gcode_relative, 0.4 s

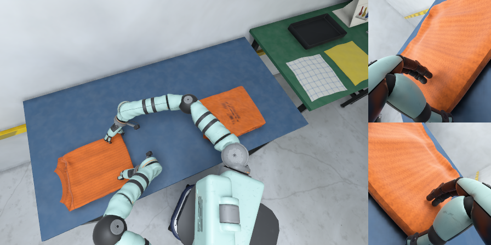R 669 -145 840, 4 8 -100, 47 88 9, 62, tips 12 2 104, 18 77 105, 4 77 106. L 503 -8 841, 8 5 -100, -83 -55 -9, 62, tips 12 -2 104, 18 -77 105, 3 -77 105. Base. Camera 260 42 1821, 12 -39 -91, -91 -41 6

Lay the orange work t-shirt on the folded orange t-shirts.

T1 G91 G1 X1.1 Y3.7 Z-16.4 A0.0 B-0.3 C1.4 S62.4
T2 G91 G1 X2.2 Y1.0 Z-15.6 A0.0 B-0.4 C-3.1 S62.7
